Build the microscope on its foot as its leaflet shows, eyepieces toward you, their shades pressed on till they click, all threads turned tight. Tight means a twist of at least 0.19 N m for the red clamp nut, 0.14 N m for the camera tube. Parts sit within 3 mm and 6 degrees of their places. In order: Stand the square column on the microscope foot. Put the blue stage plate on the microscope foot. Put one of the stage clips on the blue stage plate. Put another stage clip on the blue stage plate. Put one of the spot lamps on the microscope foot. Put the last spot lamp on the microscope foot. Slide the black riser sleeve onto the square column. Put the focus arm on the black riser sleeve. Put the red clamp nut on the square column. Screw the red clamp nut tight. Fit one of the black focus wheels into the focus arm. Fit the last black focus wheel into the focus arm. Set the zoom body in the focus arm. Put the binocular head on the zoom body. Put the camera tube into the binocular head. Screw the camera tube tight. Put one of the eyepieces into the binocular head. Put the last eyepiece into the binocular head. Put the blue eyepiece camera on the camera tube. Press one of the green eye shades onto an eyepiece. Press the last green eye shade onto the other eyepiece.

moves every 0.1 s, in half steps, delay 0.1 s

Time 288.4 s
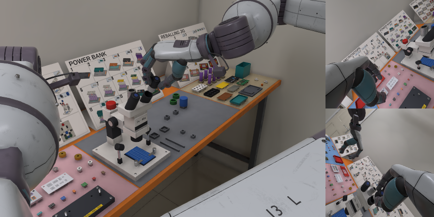C528 R491584434462585537412454515018t522538653i530576654m506577654e599544507 L423600389500600500549500413042t521473653i530411655m506411654e475556259

hold
hold
hold
hold
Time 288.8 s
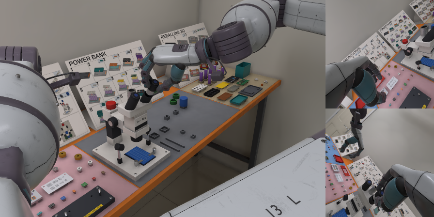C528 R491585434462585537412454515018t522538653i530576654m506577654e599545507 L423600389500600500549500413042t521473653i530411655m506411654e475556259

R498504504502500499500
R495506503
R495508503
R497506502
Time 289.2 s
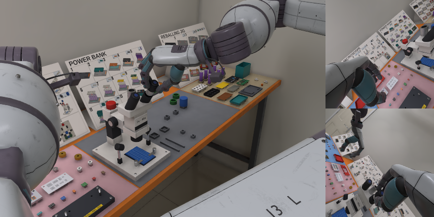C528 R490586435462585537412454515018t522538653i530576654m506577654e599545507 L423600389500600500549500413042t521473653i530411655m506411654e475556259

R497506502
R497504502
R498504501
R498504501
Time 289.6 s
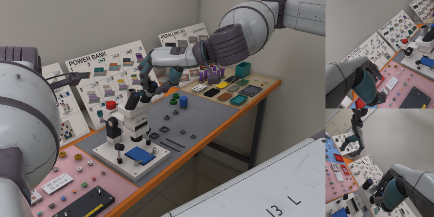C528 R490587436462585537412454515018t522538653i530576654m506577654e599546507 L423600389500600500549500413042t521473653i530411655m506411654e475556259

R497506502
R496508505
R496510505
R497510502
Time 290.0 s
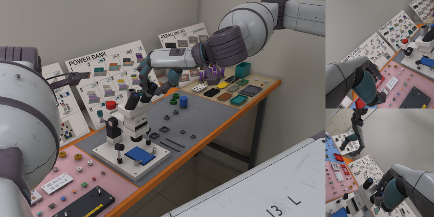C528 R489589436462585537412454515018t522538653i530576654m506577654e599547507 L423600389500600500549500413042t521473653i530411655m506411654e475556259

R497510502
R495510503
R496510505
R496508505
